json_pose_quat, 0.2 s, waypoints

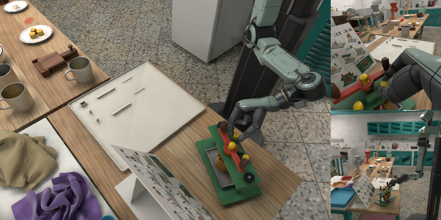R 452 296 166, 60 22 -77, 35 -94 0, 6, tips 20 39 148, 21 73 150, 9 55 75, -14 52 68. Base. Camera 885 490 823, -36 -50 -79, -81 58 0
{"arm": {"position": [0.452, 0.296, 0.166], "rotation": [0.058, -0.925, -0.166, -0.338], "gripper": 0.006, "thumb": [0.020, 0.039, 0.148], "index": [0.021, 0.073, 0.150], "middle": [0.009, 0.055, 0.075], "ring": [-0.014, 0.052, 0.068]}, "base": [0.000, 0.000, 0.000]}

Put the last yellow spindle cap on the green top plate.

{"arm": {"rotation": [0.059, -0.925, -0.167, -0.337], "gripper": 0.000, "thumb": [0.022, 0.043, 0.147], "index": [0.022, 0.068, 0.148], "middle": [0.009, 0.054, 0.076]}}
